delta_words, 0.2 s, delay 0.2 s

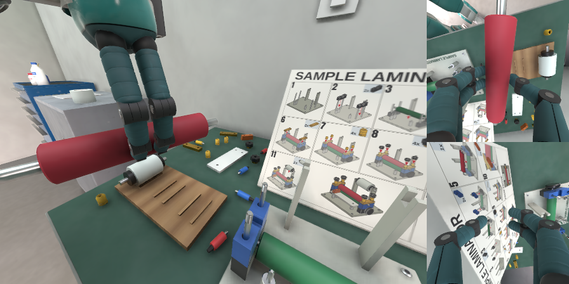R 382 -9 188, 0 100 0, -70 0 -71, 34, tips 0 -26 145, 12 25 147, -12 25 147. L -83 69 157, 1 100 0, -62 0 78, 31, tips 0 24 145, 12 -24 146, -12 -24 146. Base. Head 0 26. Camera 267, 0 44 90, 100 0 0

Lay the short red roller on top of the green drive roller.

R right 0 close 1t500500500i500500500m500500500 L right 6 up 25 near 21 cw 4 close 15t500470485i500528489m500525490 B500500500 E500500
